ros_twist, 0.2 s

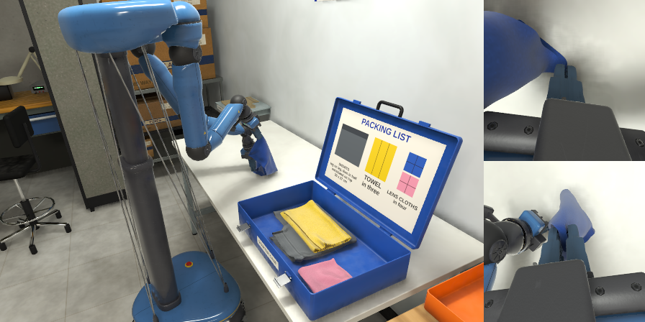R 468 -89 246, 50 6 -87, -2 -100 -8, 11. L 499 12 13, 8 -11 -99, -57 81 -14, 2. Base. Camera -447 -1327 850, 49 76 -43, 82 -57 -7

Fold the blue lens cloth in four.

right_twist: {linear: {x: -0.002, y: -0.003, z: 0.000}, angular: {x: 0.00, y: 0.00, z: 0.00}}
right_gripper: {position: 0.006}
left_twist: {linear: {x: 0.003, y: 0.003, z: 0.005}, angular: {x: 0.00, y: -0.03, z: 0.00}}
left_gripper: {position: 0.004}
cmd_vel: {linear: {x: 0.000, y: 0.000}, angular: {z: 0.00}}
